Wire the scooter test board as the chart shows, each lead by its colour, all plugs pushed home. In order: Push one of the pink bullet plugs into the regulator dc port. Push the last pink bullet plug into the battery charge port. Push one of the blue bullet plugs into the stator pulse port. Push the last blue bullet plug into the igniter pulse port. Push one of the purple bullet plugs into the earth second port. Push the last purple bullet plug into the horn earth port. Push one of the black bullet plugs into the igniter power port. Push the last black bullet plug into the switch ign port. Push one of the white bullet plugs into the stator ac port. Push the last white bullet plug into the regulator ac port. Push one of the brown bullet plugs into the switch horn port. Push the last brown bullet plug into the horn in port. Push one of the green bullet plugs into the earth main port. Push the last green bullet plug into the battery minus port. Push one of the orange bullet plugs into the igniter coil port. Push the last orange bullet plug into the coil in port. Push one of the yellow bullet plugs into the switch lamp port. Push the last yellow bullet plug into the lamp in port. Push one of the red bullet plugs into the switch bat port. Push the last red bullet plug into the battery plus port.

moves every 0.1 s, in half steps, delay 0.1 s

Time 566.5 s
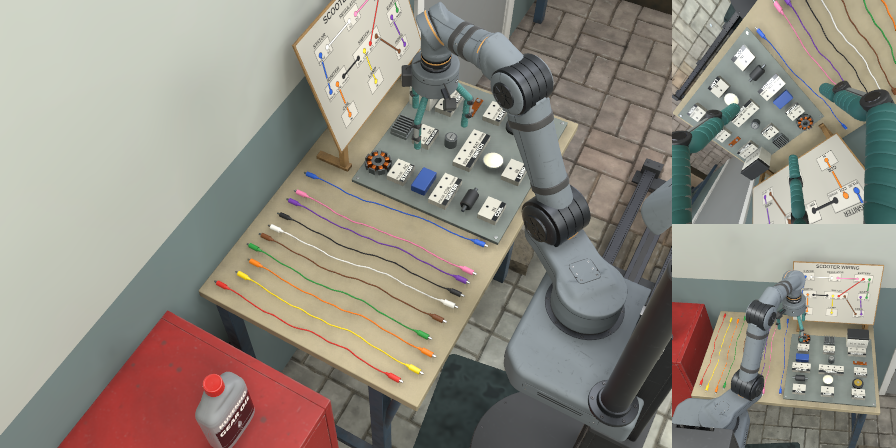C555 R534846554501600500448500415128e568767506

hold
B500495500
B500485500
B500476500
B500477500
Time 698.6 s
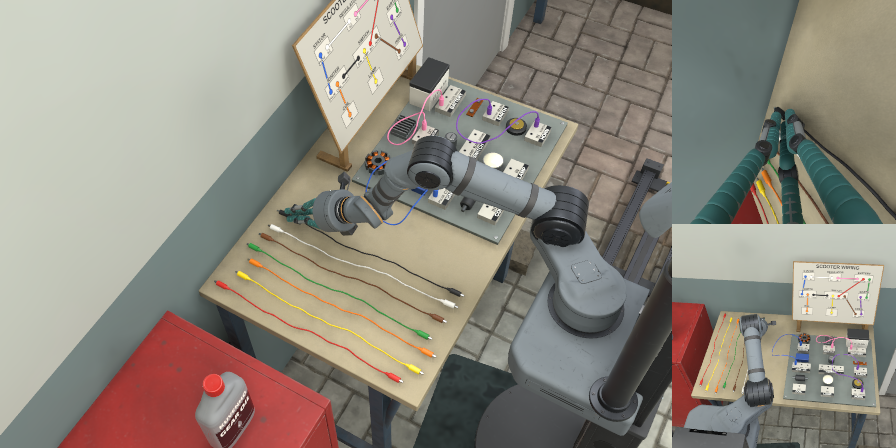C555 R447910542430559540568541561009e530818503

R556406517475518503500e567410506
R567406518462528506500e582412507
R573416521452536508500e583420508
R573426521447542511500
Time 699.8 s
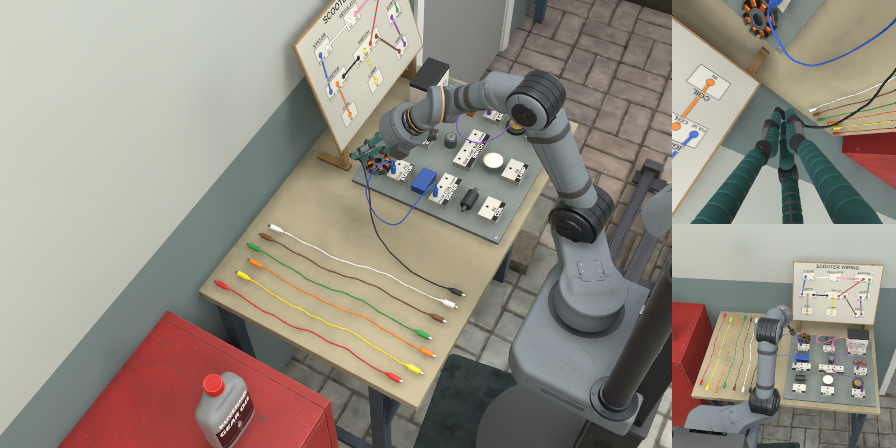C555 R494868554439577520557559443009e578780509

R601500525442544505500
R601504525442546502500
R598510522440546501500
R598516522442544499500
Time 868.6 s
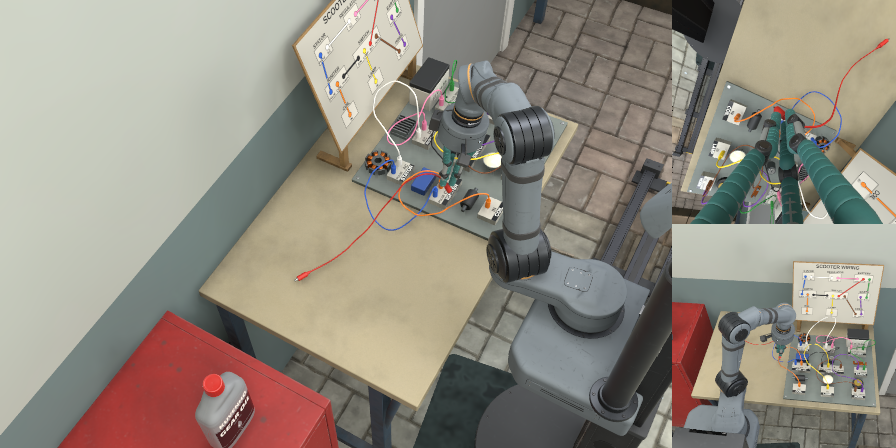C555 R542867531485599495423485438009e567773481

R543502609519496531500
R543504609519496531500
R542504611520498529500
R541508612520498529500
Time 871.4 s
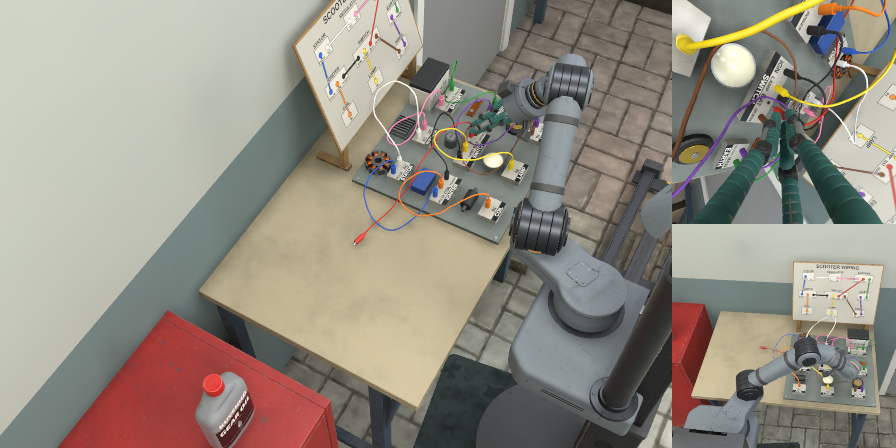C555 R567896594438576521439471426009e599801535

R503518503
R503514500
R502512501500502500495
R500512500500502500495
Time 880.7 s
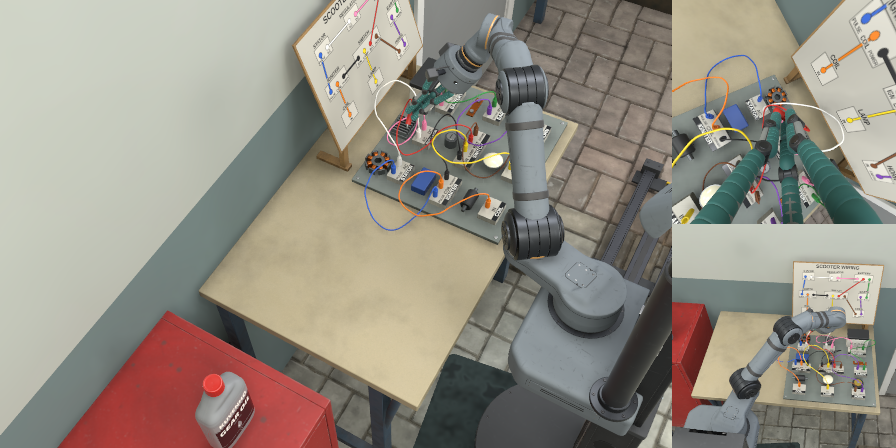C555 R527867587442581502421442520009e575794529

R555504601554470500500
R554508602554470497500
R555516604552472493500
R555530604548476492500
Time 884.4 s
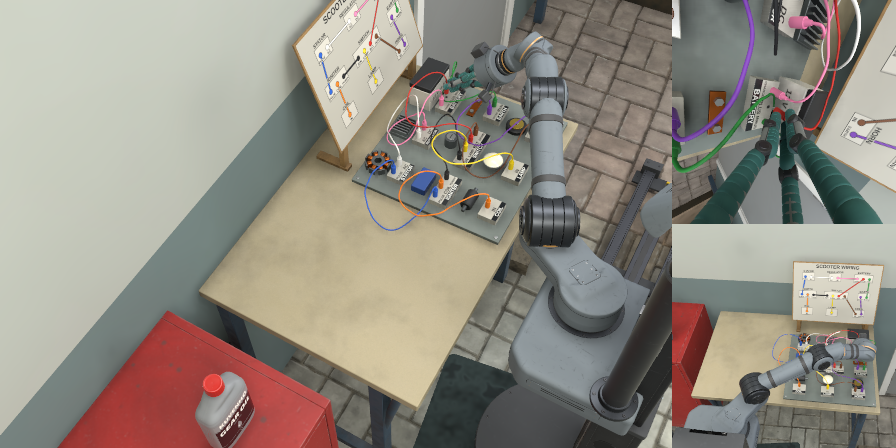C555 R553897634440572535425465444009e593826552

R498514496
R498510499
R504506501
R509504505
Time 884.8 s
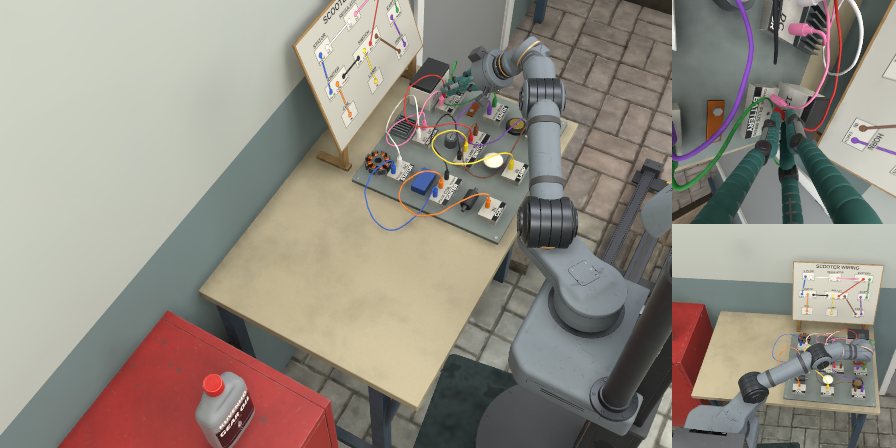C555 R552899633439571535425464444009e592826552

R515502507
R518498509
R522498510
R524500509
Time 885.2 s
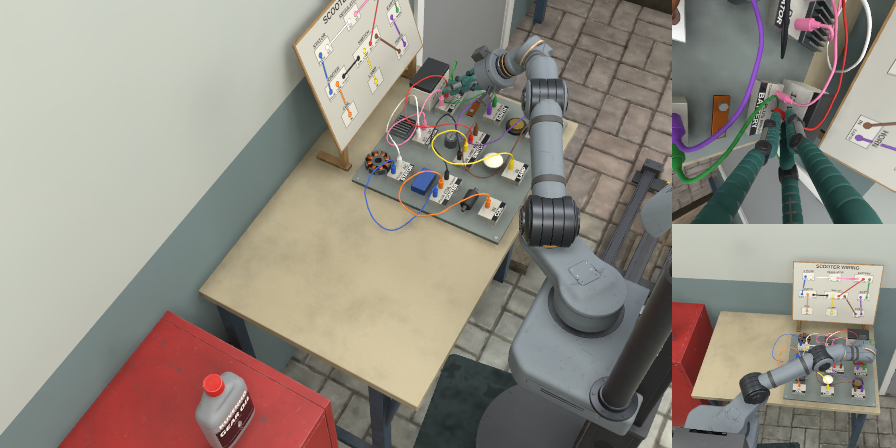C555 R555900635440572535425464444009e595828553

R519500508
R511498506
R494494501502500501500
R484490495
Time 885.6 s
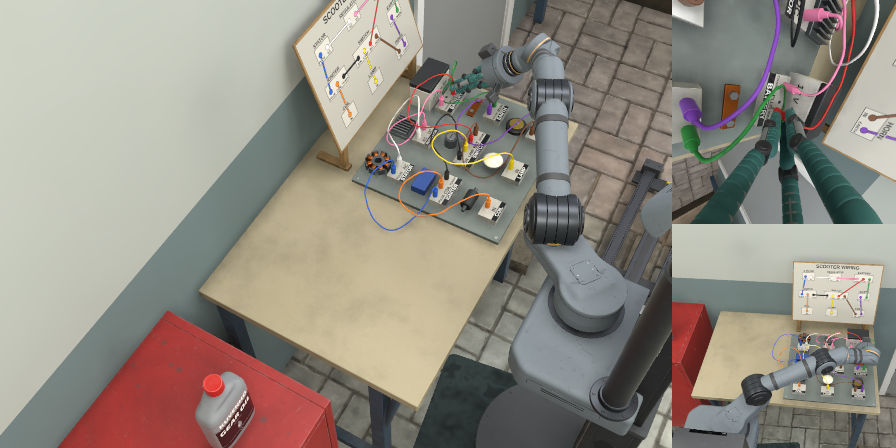C555 R559900636440572535425464445009e598829554

R478486495
R481486498
R490492500
R497496500
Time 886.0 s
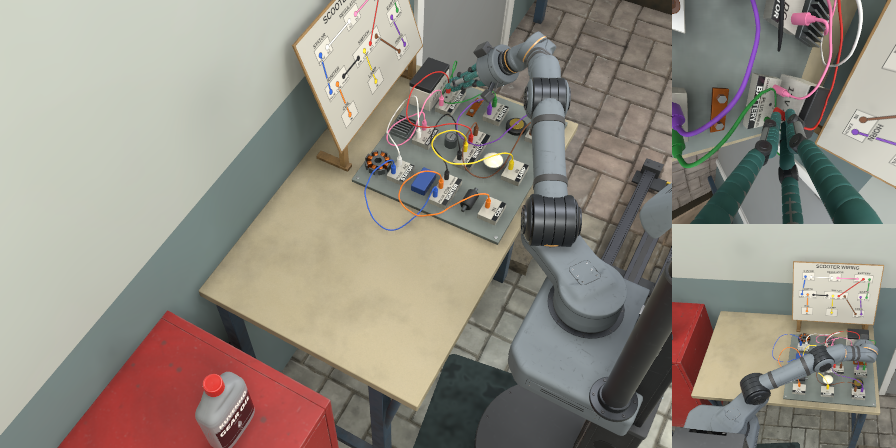C555 R555897636439571535425464444009e595827553

hold
hold
R500506500
R502510501
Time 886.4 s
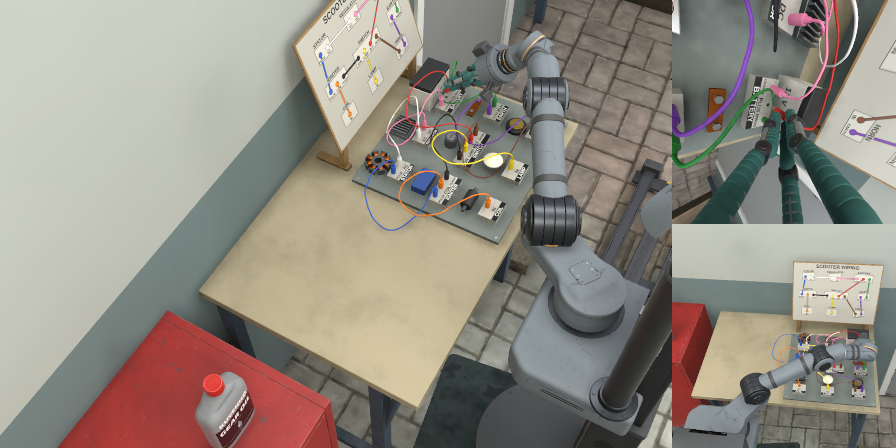C555 R555897636439571535425464444009e595827553

R502512501
R500512500
R500512500
R501510498500500500495
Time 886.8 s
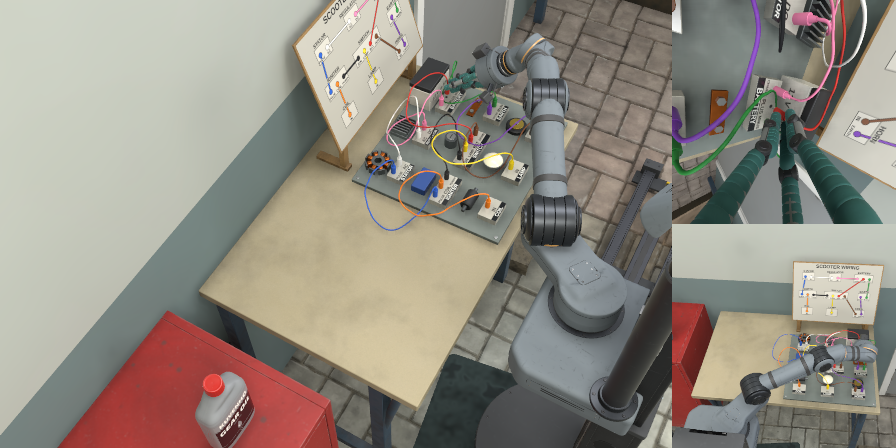C555 R555899636439571535425464444009e595828554

R501512498
R500514500
R500520500
R501528498
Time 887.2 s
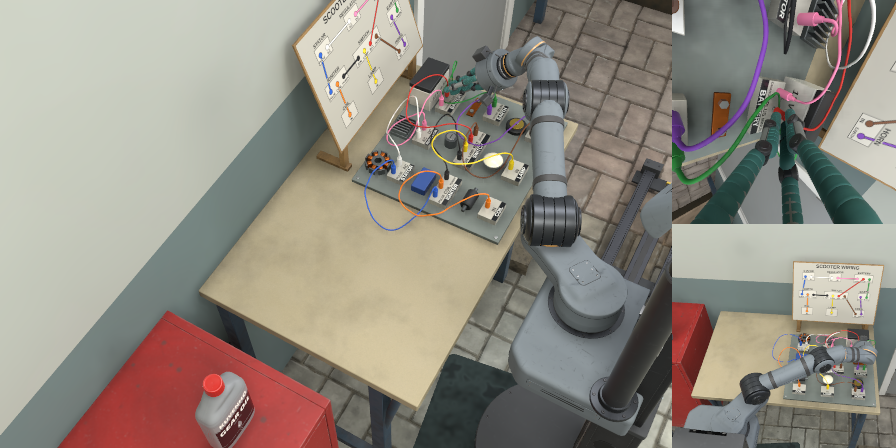C555 R555901636439571536425464444009e595830554

R501530498
R501530498
hold
hold
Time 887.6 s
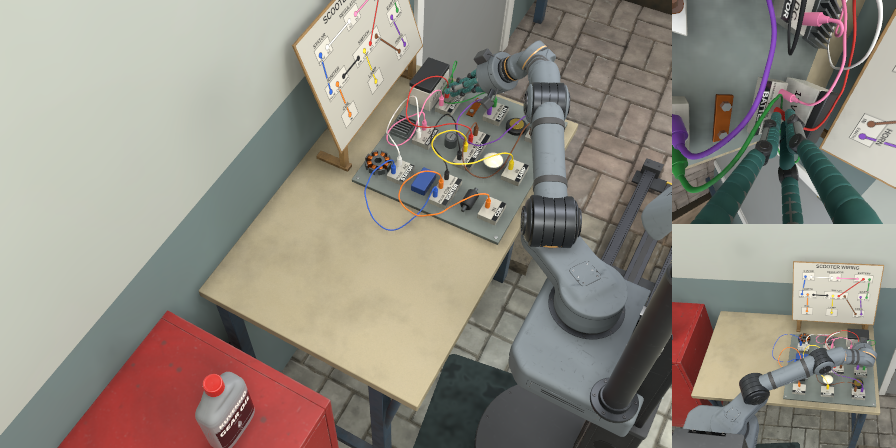C555 R555903636438569537426463444009e595831554

R498510499497500495500
R498502499
R498500499
hold
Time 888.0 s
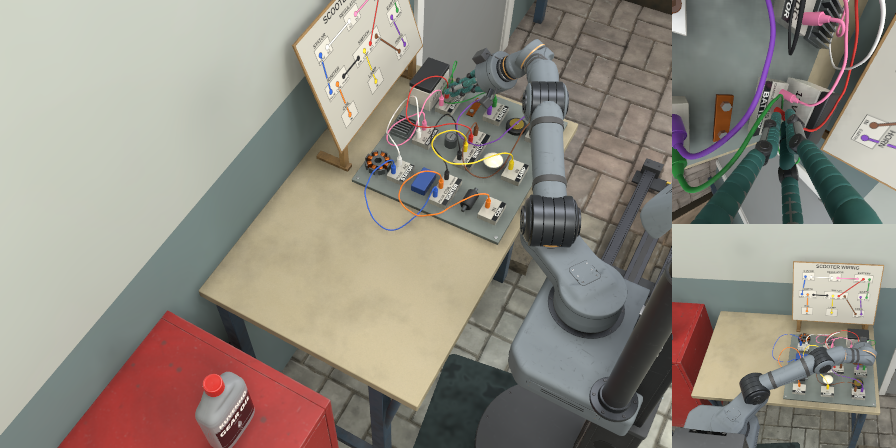C555 R555903636439570536425464444009e595830554

hold
R500500500500500500510
hold
hold
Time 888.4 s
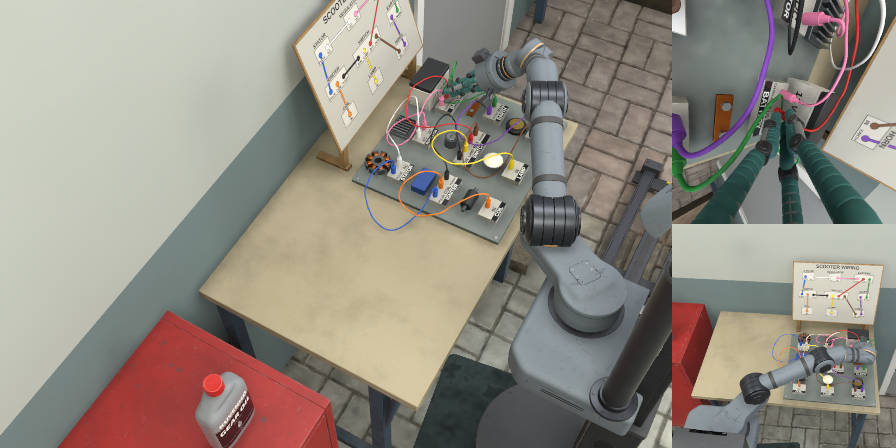C555 R555903636439571536425464444009e595830554

hold
hold
hold
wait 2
R508490493
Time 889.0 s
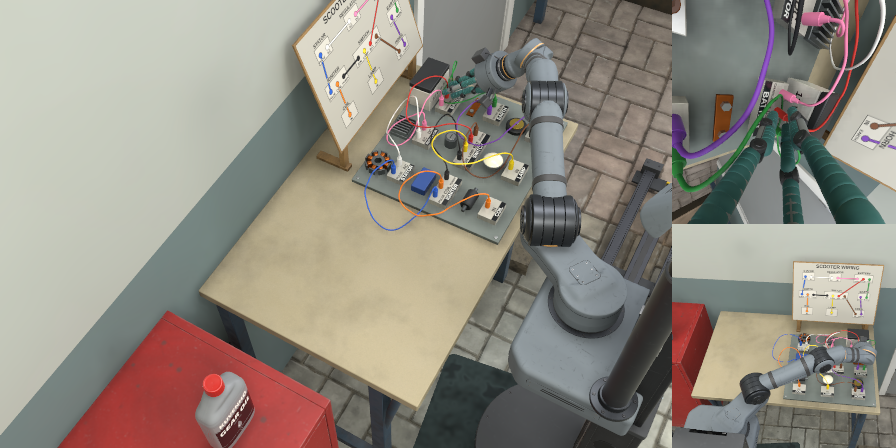C555 R555903636440571536425464444019e595830554

R517476488
R523448480
R524424470498500499505
R513400462497498497500
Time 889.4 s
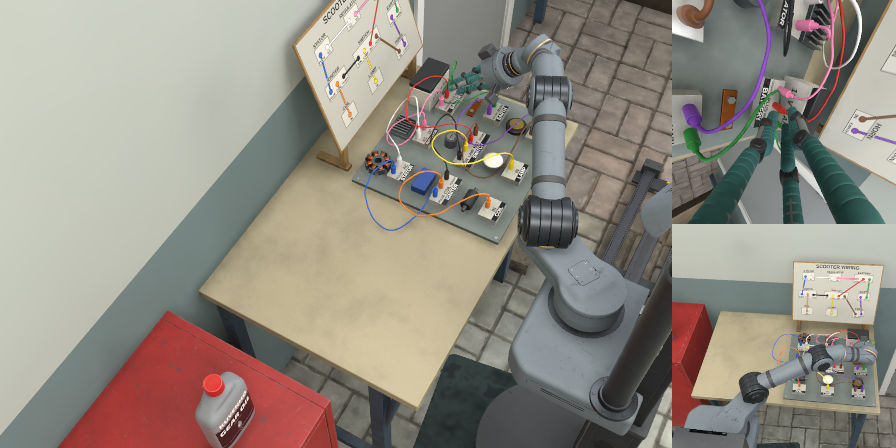C555 R559895632440571536425464445019e596824551

R496388453497498495505
R481398434493498492500
R470416409492498488508
R464438392490500487500
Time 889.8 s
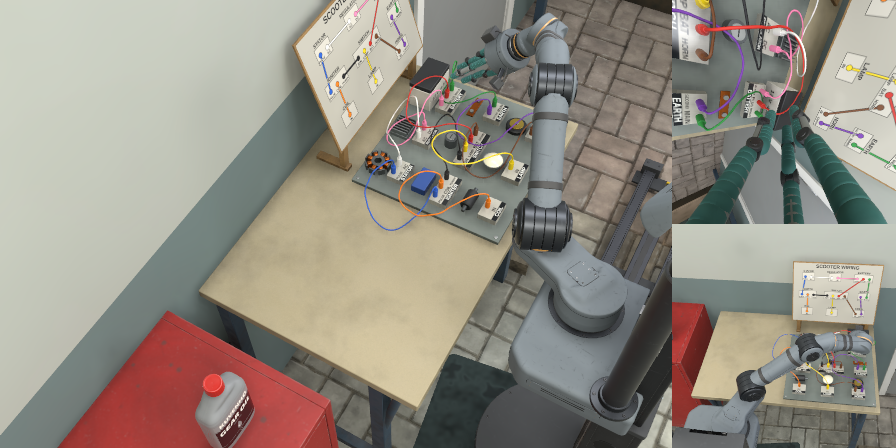C555 R558875623442574535424466445025e593805541

R462456382490500487510
R461470379490498487500
R460476378490498487506
R461478376488498486500
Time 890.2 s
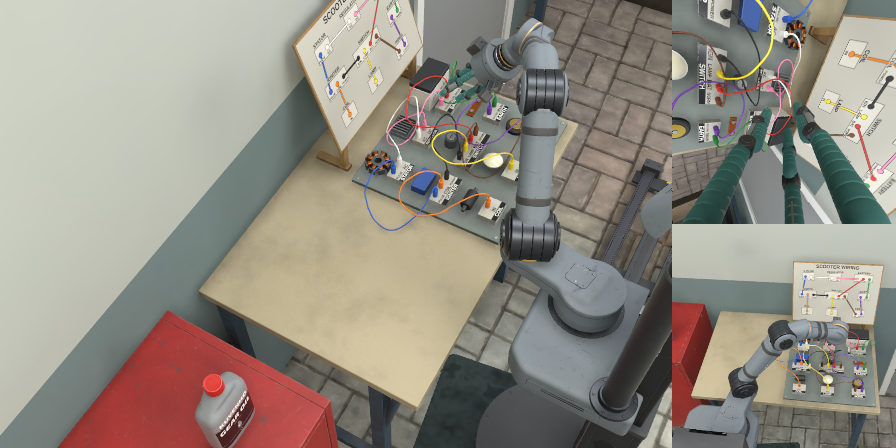C555 R550863595450581531420471447040e582787519

R459478375488498486506
R461478376488498486500
R461480376488498486506
R461480376488498486500
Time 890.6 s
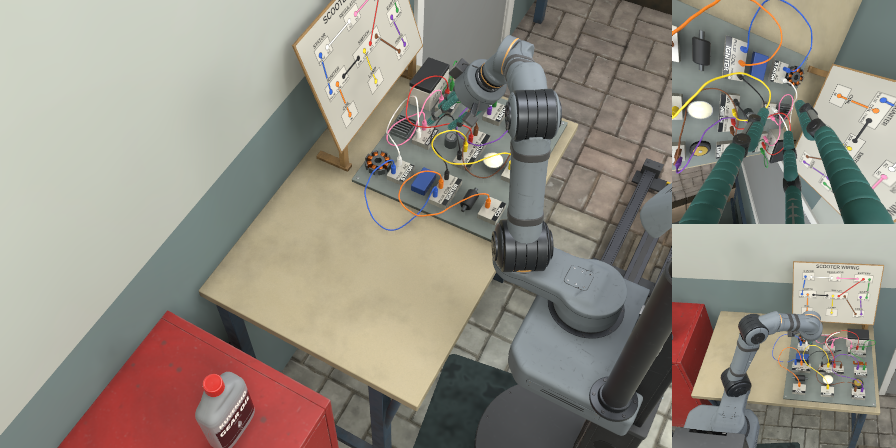C555 R541858568458587526418476449049e573777496

R461478376490498487506
R459478375490498487500
R461480376490498487506
R461480379493498489500
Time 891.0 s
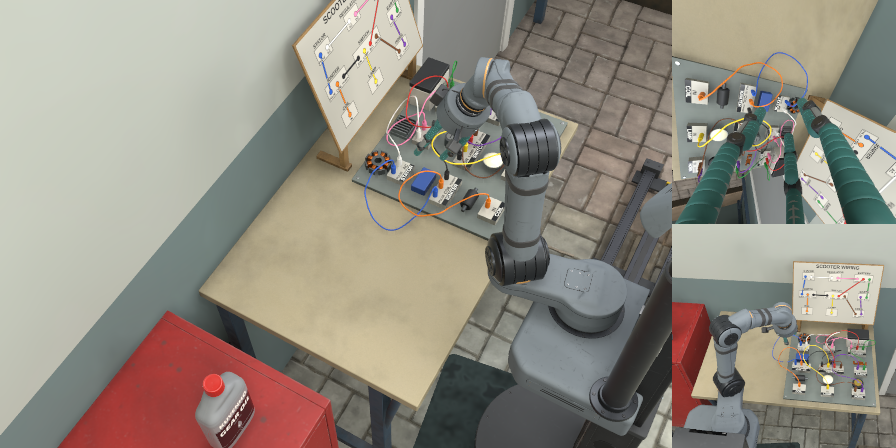C555 R532853541467592521416481450059e568772472

R463482386495500493503
R472484408495500496500
R480488432e500500452
R485494457
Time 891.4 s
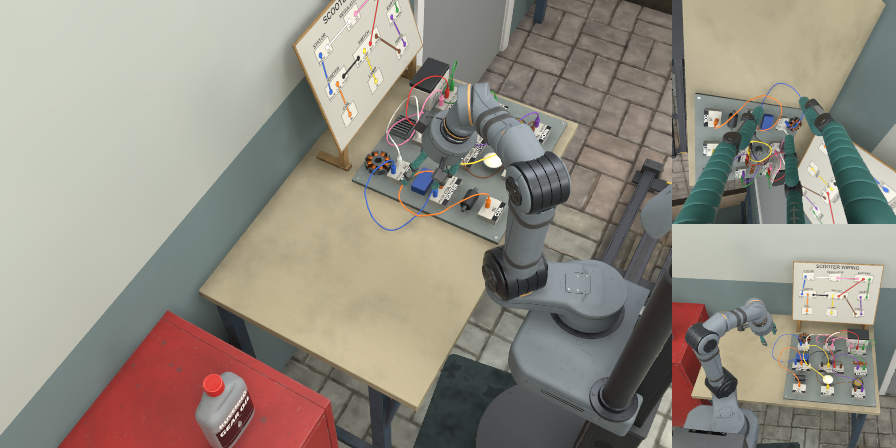C555 R526849519470594519415483450064e569771453

R490496474
R496498486
hold
hold
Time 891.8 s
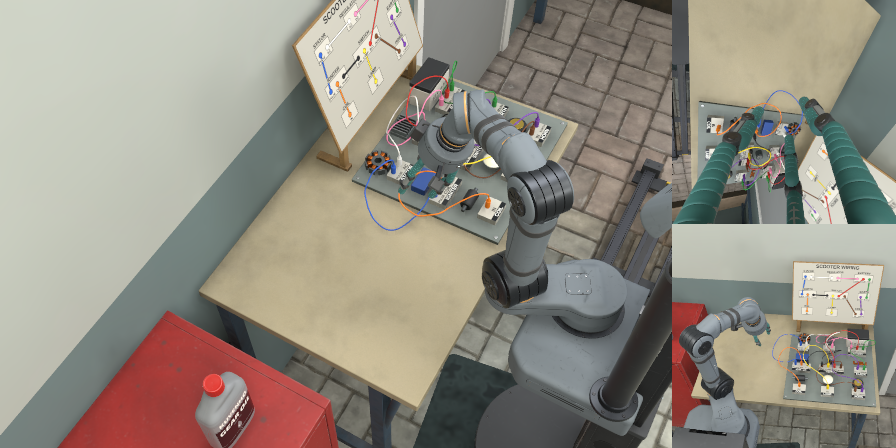C555 R524848514471594518415483450064e569771447

hold
hold
hold
hold
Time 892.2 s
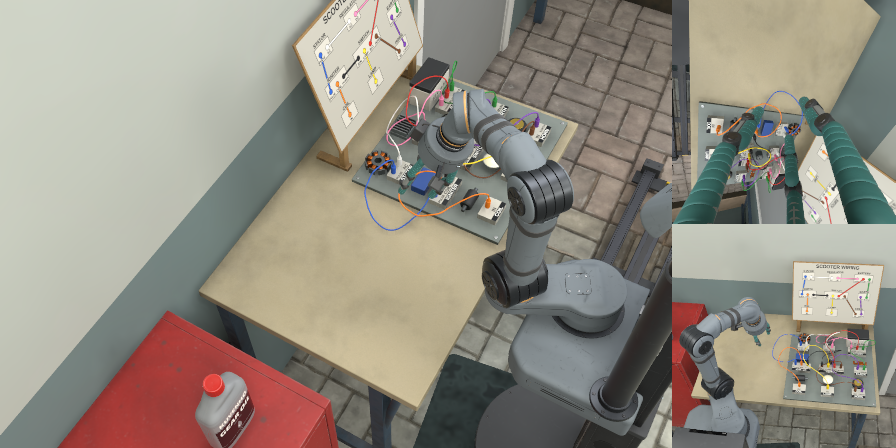C555 R524848514471594518415483450064e569771447

hold
hold
hold
hold
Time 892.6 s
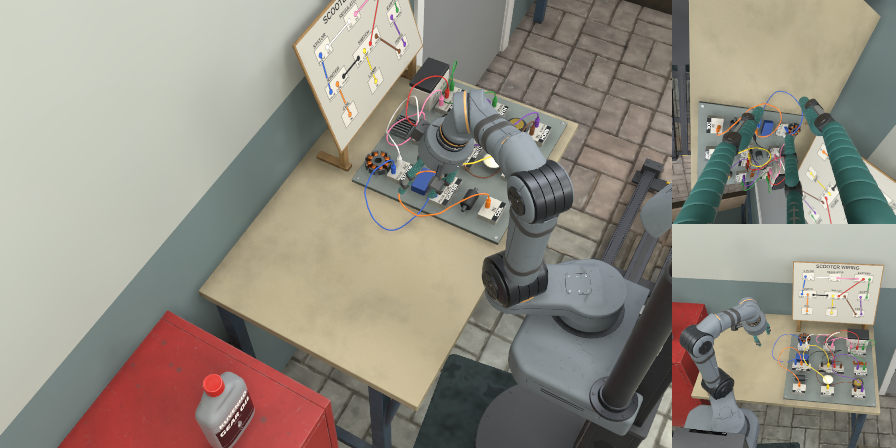C555 R524848514471594518415483450064e569771447

done
